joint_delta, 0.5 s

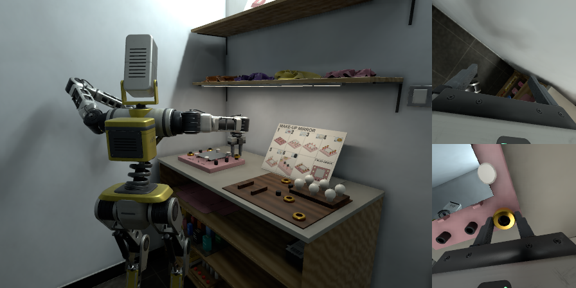R joints 79 48 -85 59 -95 84 -28, 547 -392 61, 0 0 -100, 62 -78 0, 46. L joints 139 44 -144 122 -84 74 -48, 393 286 168, 12 32 -94, 94 -34 0, 110. Torso joints 384. Base. Camera -1018 -482 493, 96 14 -22, 14 -99 -1

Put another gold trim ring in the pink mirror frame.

R483496498492498481497490 B500500500
